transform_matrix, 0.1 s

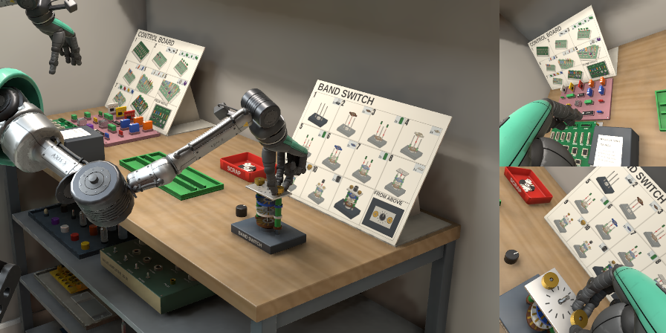R 247 -726 972, -1 1 -100, 97 -23 -1, 15, tips 14 32 124, 23 61 125, 6 63 124, -10 40 66, -21 39 59. L 507 -67 1127, 0 0 -100, -100 0 0, 96, tips 15 12 123, 21 -106 124, 4 -106 125, -13 -107 122, -28 -104 102. Base. Camera -1091 -1107 1525, 89 30 -34, 32 -95 1
right matrix: 0.227 0.974 -0.009 0.247 0.974 -0.227 0.007 -0.726 0.005 -0.010 -1.000 0.972; gripper: 0.015; thumb: 0.014 0.032 0.124; index: 0.023 0.061 0.125; middle: 0.006 0.063 0.124; ring: -0.010 0.040 0.066; little: -0.021 0.039 0.059
left matrix: 0.001 -1.000 -0.001 0.507 -1.000 -0.001 0.001 -0.067 -0.001 0.001 -1.000 1.127; gripper: 0.096; thumb: 0.015 0.012 0.123; index: 0.021 -0.106 0.124; middle: 0.004 -0.106 0.125; ring: -0.013 -0.107 0.122; little: -0.028 -0.104 0.102
base: 0.000 0.000 0.000

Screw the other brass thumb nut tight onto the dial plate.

right matrix: 0.675 0.738 -0.009 0.249 0.738 -0.675 0.002 -0.725 -0.004 -0.008 -1.000 0.973; gripper: 0.000; thumb: 0.017 0.049 0.118; index: 0.022 0.054 0.123; middle: 0.006 0.057 0.122; ring: -0.010 0.040 0.063; little: -0.021 0.039 0.056
left matrix: 0.000 -1.000 0.000 0.506 -1.000 0.000 0.000 -0.067 0.000 0.000 -1.000 1.127
